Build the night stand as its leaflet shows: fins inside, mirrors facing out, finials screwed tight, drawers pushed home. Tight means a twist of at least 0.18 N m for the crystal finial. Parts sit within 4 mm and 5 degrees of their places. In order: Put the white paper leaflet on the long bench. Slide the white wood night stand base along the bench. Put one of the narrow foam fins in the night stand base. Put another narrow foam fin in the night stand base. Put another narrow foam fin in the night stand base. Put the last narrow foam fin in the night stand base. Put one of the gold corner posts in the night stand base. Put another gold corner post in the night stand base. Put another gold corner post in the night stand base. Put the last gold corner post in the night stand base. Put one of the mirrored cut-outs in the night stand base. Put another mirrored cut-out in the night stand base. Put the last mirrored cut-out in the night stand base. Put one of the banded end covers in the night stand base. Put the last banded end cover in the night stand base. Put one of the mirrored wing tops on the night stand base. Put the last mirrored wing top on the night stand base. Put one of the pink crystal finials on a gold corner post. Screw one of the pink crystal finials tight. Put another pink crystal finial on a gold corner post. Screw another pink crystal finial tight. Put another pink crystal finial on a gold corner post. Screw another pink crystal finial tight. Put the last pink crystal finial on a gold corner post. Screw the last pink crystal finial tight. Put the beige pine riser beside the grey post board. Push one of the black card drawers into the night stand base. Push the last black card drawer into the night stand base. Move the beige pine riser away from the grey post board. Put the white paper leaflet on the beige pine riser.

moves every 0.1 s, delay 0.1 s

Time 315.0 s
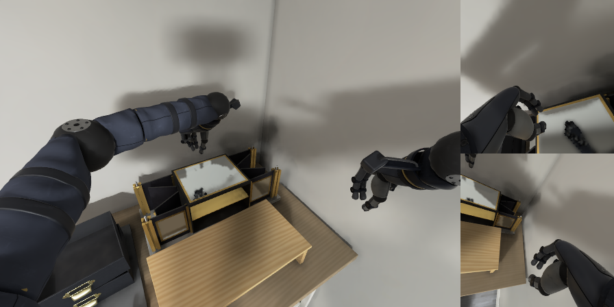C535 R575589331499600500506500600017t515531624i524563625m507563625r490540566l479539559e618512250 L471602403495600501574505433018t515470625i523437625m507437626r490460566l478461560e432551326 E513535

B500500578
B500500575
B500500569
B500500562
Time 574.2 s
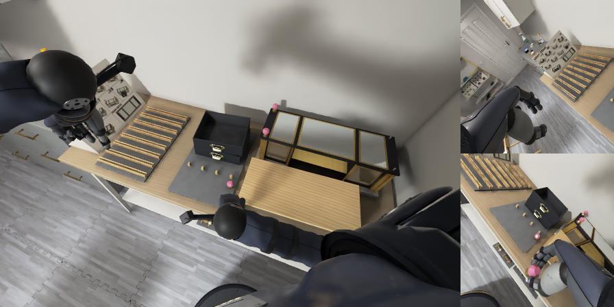C552 R501660315500599490504510599021t516528624i524563626m506563625r490543556l478541551e579627275 L426588329500600500582500443029t515475624i524432625m507431625r490460566l479461560e384540264 E475552

R548481536e541478514
R550483535500501500500e542473511
R551485534500502500500t500515496e542469508
R553487533500502499500
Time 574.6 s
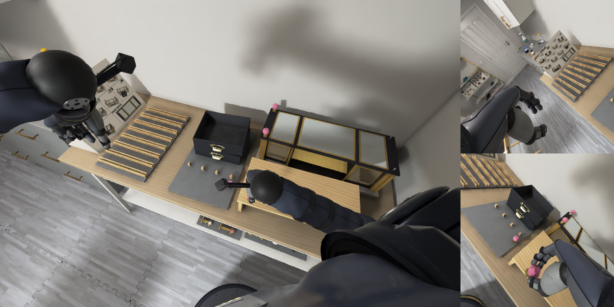C552 R522652331499599489506511599021t516528624i524563626m505563625r490543556l478541551e597616280 L426588329500600500582500443029t515475624i524432625m507431625r490460566l479461560e384540264 E475552

R554488531500502499500
R555489529
R556490527501502500500
R558491525
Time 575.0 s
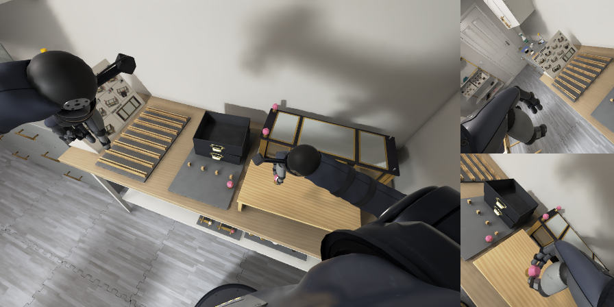C552 R546647344499599489508511599021t515528624i524563626m505563625r490543556l478541551e613600279 L426589329500600500582500443029t515475624i524432625m507431625r490460566l479461560e384540264 E475552

R559492522
R560493520500502500500
R561494518
R561495515501502499500
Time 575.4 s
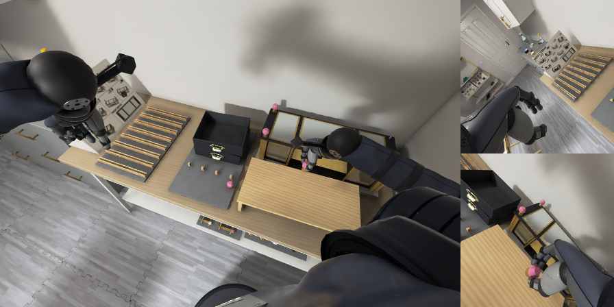C552 R571644354499599489510511599021t515528624i524563625m505563625r490543556l478541551e622588271 L426589329500600500582500443029t515475624i524432625m507431625r490460566l479461560e384540264 E475552

R562496512501502499500
R563497509
R563498507500502500500
R563499505
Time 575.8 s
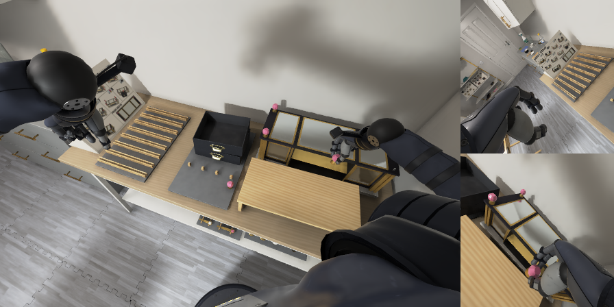C552 R598642359499599490512511599021t515528624i524563625m505563625r490543556l478541551e624586263 L426589329500600500582500443029t515475624i524432625m507431625r490460566l479461560e384540264 E475552

R563499504500502499500
R564500502e504492497
R564501501500502499500
R563502499
